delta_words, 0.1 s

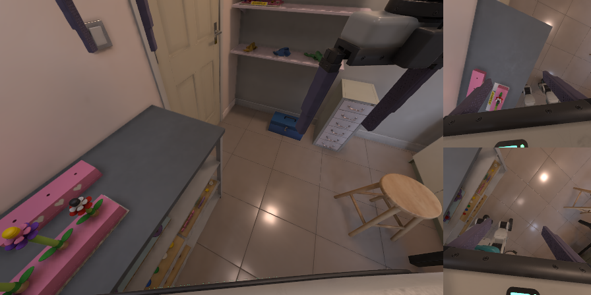R 224 199 234, 0 100 0, 100 0 7, 128. L -230 113 415, 0 100 0, 100 0 7, 128. Base. Head -4 49. Camera 538, 0 75 66, 100 0 0

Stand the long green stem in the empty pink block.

R left 1 away 1 L left 1 tipaway 0 B500500558
